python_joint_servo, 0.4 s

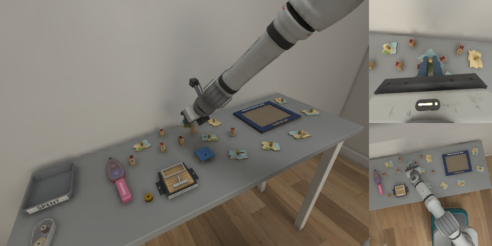R joints -34 41 96 -97 9 -72, 676 378 90, 66 25 -71, 35 -94 -2, 11. Torso joints 425. Camera 84 527 465, 83 -19 -53, -28 -96 -9
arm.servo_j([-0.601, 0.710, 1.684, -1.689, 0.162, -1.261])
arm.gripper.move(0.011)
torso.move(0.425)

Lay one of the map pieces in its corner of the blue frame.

arm.servo_j([-0.565, 0.704, 1.688, -1.310, 0.526, -1.240])
arm.gripper.move(0.000)
